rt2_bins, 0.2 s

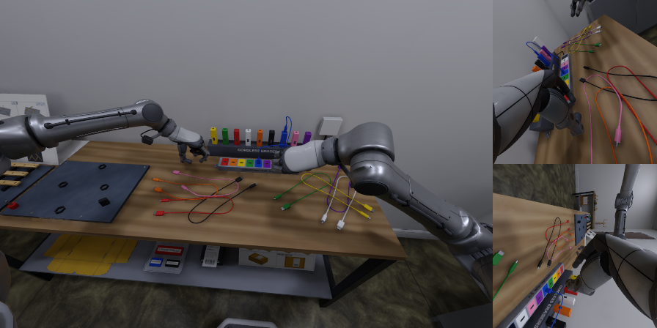R 548 -74 187, 70 25 -67, -34 94 0, 15, tips 15 28 134, 16 73 135, 7 47 80, -11 43 71. L 633 236 100, 0 -1 -100, -24 97 -1, 14, tips 16 -30 122, 18 -72 124, 7 -47 80, -11 -43 71. Base. Head 4 42. Camera 139 6 556, 74 5 -67, 7 -100 0

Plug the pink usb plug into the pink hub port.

0 128 163 128 129 129 128 217 128 128 128 128 128 128 128 128 128 128 128 128 135 151 129 129 128 156 222 128 128 128 128 128 128 128 128 128 128 128 128 128 128 128 128 128
